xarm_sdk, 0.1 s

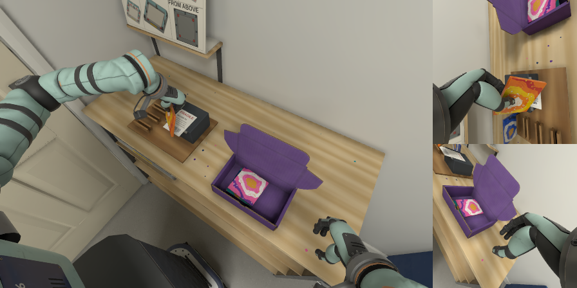R 447 -229 178, -7 12 -99, 88 48 0, 26, tips 13 20 105, 18 59 105, 3 58 105. L 480 278 184, -5 46 -89, -84 46 28, 1, tips 13 -29 104, 18 -43 105, 6 -43 105. Base. Camera 281 -133 646, 36 40 -84, 68 -73 -6
right.set_servo_cartesian([447.3, -229.0, 178.0, -179.9, -8.0, 118.5])
right.set_gripper_position(277)
right.move_thumb(12.6, 19.7, 104.7)
right.move_index(18.0, 58.8, 105.3)
right.move_middle(3.1, 58.2, 105.1)
left.set_servo_cartesian([480.1, 277.9, 183.6, 162.3, 21.1, -125.5])
left.set_gripper_position(12)
left.move_thumb(13.5, -29.4, 104.0)
left.move_index(17.8, -43.1, 105.3)
left.move_middle(6.5, -43.3, 105.3)
base.move(0.0, 0.0, 0.0)

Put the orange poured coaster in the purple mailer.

right.set_servo_cartesian([447.2, -229.0, 177.8, -180.0, -8.1, 118.5])
right.move_thumb(12.7, 19.7, 104.7)
right.move_index(18.3, 58.9, 105.3)
right.move_middle(3.1, 58.1, 105.6)
left.set_servo_cartesian([474.7, 225.6, 183.2, 159.3, 19.9, -133.6])
left.set_gripper_position(0)
left.move_thumb(16.0, -54.4, 93.0)
left.move_index(16.6, -26.7, 96.4)
left.move_middle(4.5, -32.3, 99.3)
base.move(0.0, -0.1, 0.0)
